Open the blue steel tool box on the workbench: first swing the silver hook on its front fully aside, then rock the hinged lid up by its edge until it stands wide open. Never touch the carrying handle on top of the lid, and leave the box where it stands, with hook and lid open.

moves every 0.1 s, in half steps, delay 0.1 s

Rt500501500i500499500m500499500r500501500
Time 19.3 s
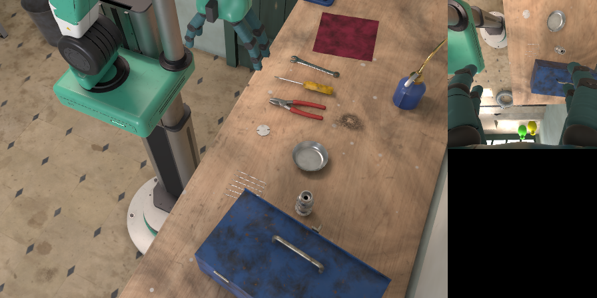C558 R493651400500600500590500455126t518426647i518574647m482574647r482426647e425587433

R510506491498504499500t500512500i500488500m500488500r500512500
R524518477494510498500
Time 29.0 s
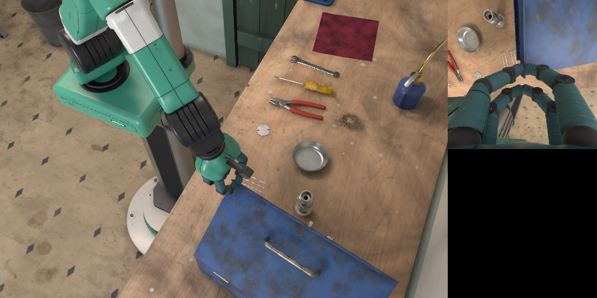C558 R491703355526596513443526422000t518496645i518509646m482504646r482495645e437600397

R465458450527504469500
R463462450526504471500
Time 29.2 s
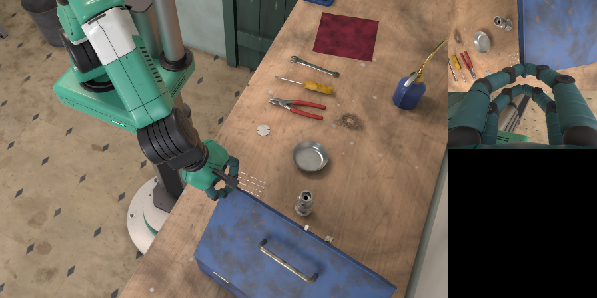C558 R488698351536591521445539426000t518496645i518509646m482504646r482495645e433602393

R460468446526504471500
R459472444527504469500
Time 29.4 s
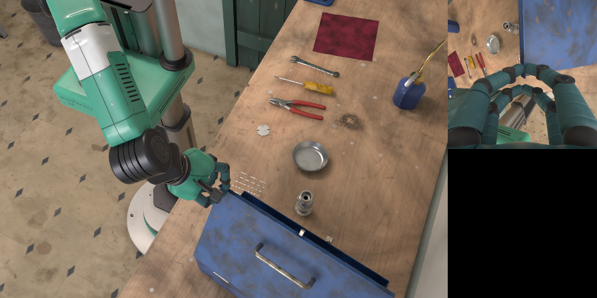C558 R484694346545584529449551431000t518496645i518509646m482504646r482495645e429604387

R459478444528506470500
R457482443528506472500
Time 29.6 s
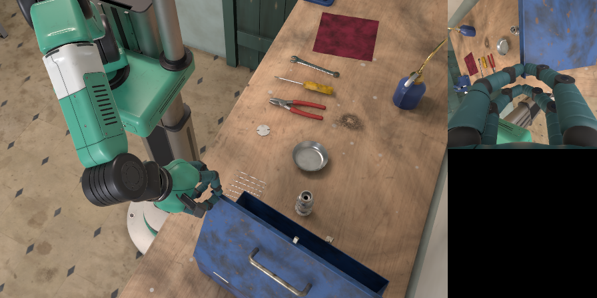C558 R480691341554576536454563437000t518496645i518509646m482504646r482495645e426608380

R458488441528506472500
R458494441528508472500
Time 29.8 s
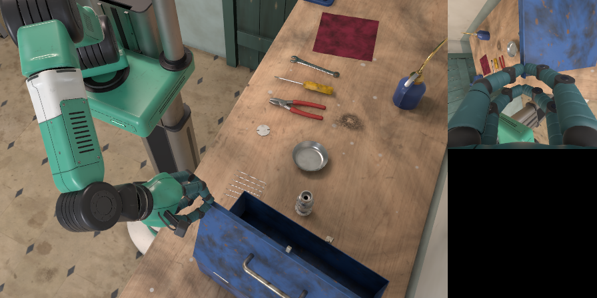C558 R476688336562566542460573445000t518496645i518509646m482504646r482495645e422614373

R456498441530508473500
R456504441529508475500
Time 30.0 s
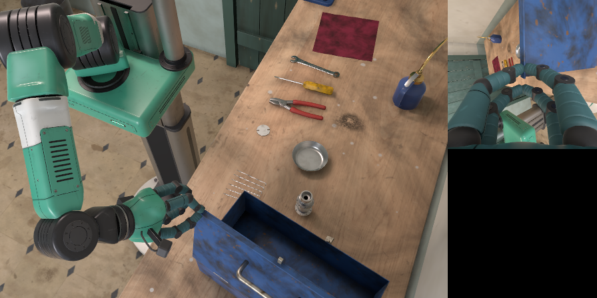C558 R472687330569555547466582453000t518496645i518509646m482504646r482495645e418621366

R462508447526506478500
R468510456523506479500
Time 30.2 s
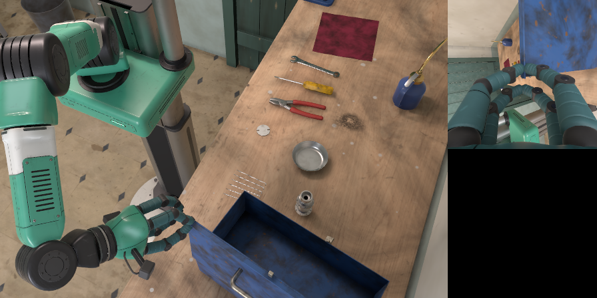C558 R468687324575544550473589463000t518496645i518509646m482504646r482495645e415628360

R475512465519506484500
R481512471515504489500
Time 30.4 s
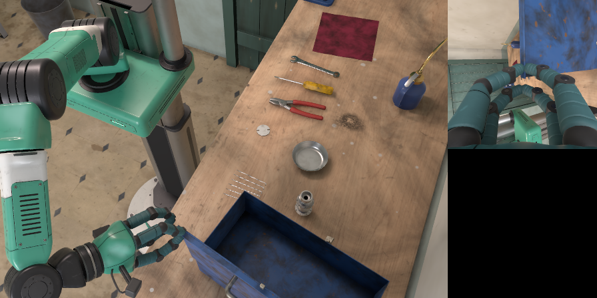C558 R465687320578535552479593470000t518496645i518509646m482504646r482495645e412635356

R487510482511504493500
R493508489508502495500
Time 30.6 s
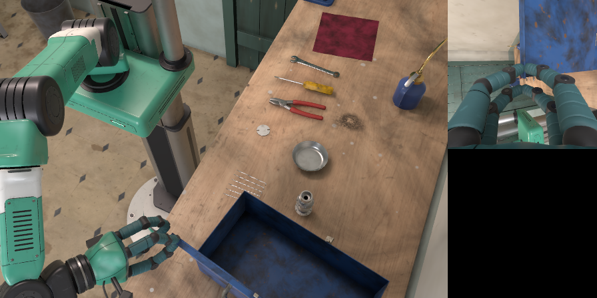C558 R463688318580529552482595474000t519496645i518509646m482504646r482495645e411639353

R498506495
hold
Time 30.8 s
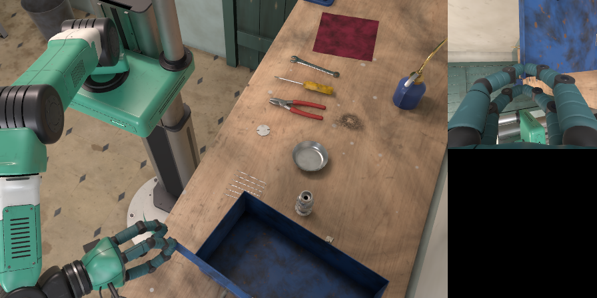C558 R462688317581526553484596477000t519496645i518509646m482504646r482495645e410640353

hold
hold
